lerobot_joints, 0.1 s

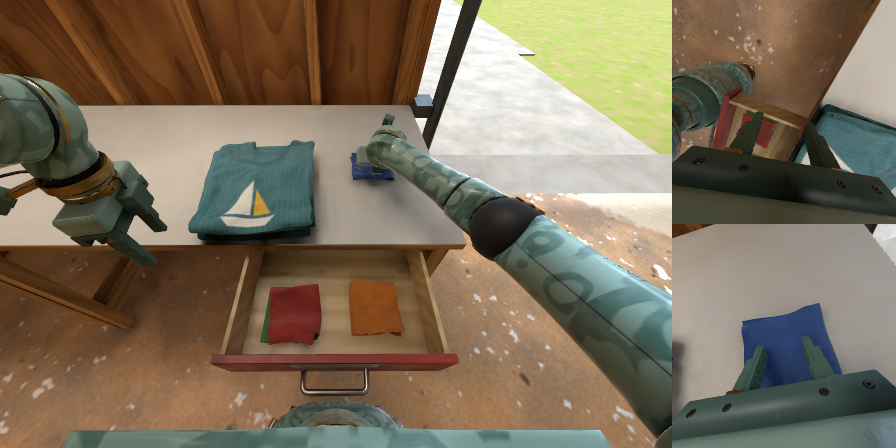R joints 75 5 -63 42 43 -59 -121, 777 -112 840, 70 0 -71, 0 -100 0, 49. L joints 105 72 -88 129 133 -115 16, 392 303 971, 0 0 -100, 98 18 0, 56. Torso joints 268. Base. Head 0 52. Camera 171 0 1296, 62 0 -78, 0 -100 0
{"right_j1.pos": 75.5, "right_j2.pos": 5.0, "right_j3.pos": -63.4, "right_j4.pos": 41.6, "right_j5.pos": 42.7, "right_j6.pos": -58.6, "right_j7.pos": -120.6, "right_grip.pos": 45, "left_j1.pos": 104.8, "left_j2.pos": 71.7, "left_j3.pos": -87.6, "left_j4.pos": 128.7, "left_j5.pos": 133.2, "left_j6.pos": -115.2, "left_j7.pos": 15.8, "left_grip.pos": 51, "t1.pos": 267.7, "forward.pos": 0.0, "left.pos": 0.0, "turn_left.pos": 0.0, "pan.pos": 0.0, "tilt.pos": 51.5}

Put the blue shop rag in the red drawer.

{"right_j1.pos": 72.1, "right_j2.pos": 9.6, "right_j3.pos": -63.1, "right_j4.pos": 53.9, "right_j5.pos": 41.8, "right_j6.pos": -65.6, "right_j7.pos": -114.2, "right_grip.pos": 45, "left_j1.pos": 104.8, "left_j2.pos": 71.7, "left_j3.pos": -87.6, "left_j4.pos": 128.7, "left_j5.pos": 133.2, "left_j6.pos": -115.3, "left_j7.pos": 15.8, "left_grip.pos": 51, "t1.pos": 267.6, "forward.pos": 0.0, "left.pos": 0.0, "turn_left.pos": 0.0, "pan.pos": 0.0, "tilt.pos": 51.5}
